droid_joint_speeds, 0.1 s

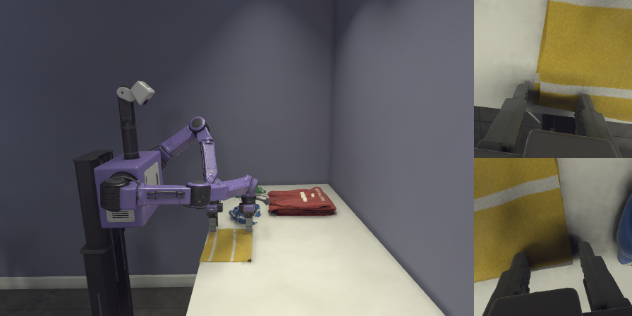R joints 84 -9 82 50 -60 -97 -87, 541 101 825, 0 0 -100, 5 100 0, 53. L joints 131 19 36 126 -59 -48 88, 371 110 825, 0 0 -100, -6 -100 0, 52. Torso joints 702. Base. Camera 528 -1280 1456, -2 98 -21, 100 2 -3

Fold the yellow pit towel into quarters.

[-0.04, -0.03, -0.02, -0.09, -0.03, 0.04, -0.07, 0.43, -0.06, -0.04, -0.03, -0.03, -0.06, 0.06, 0.01, 0.45, 0.000, 0.000, 0.000, 0.00]
